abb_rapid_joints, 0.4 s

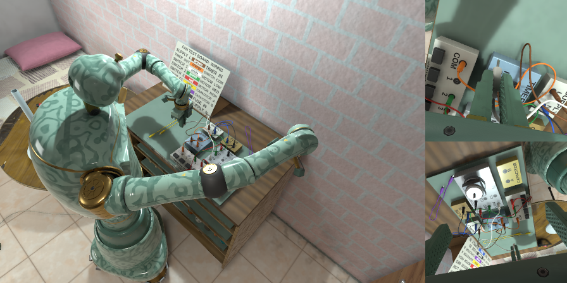R joints 112 17 -108 35 -90 124 39, 594 -182 1177, -18 35 -92, -89 -46 1, 110. L joints 75 58 -80 127 113 -110 56, 371 237 978, 1 1 -100, 74 67 1, 10. Torso joints 370. Base. Camera 207 -653 1948, 22 60 -77, 96 -26 7
T_ROB_R: MoveAbsJ [112.4,17.1,-108.5,35.0,-90.5,124.2,38.7], vmax, fine, tool0;
T_ROB_R: g_MoveTo 110.0;
T_ROB_L: MoveAbsJ [75.5,58.2,-80.0,126.9,112.5,-110.4,55.5], vmax, fine, tool0;
T_ROB_L: g_MoveTo 9.5;
Set_torso [369.8];
Set_base [0.0,0.0,0.0];

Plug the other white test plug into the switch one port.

T_ROB_R: MoveAbsJ [112.5,17.2,-108.4,35.1,-90.5,124.2,38.8], vmax, fine, tool0;
T_ROB_L: MoveAbsJ [56.9,57.3,-70.3,134.3,80.1,-80.9,42.9], vmax, fine, tool0;
T_ROB_L: g_MoveTo 0.5;
Set_base [0.1,0.1,0.0];
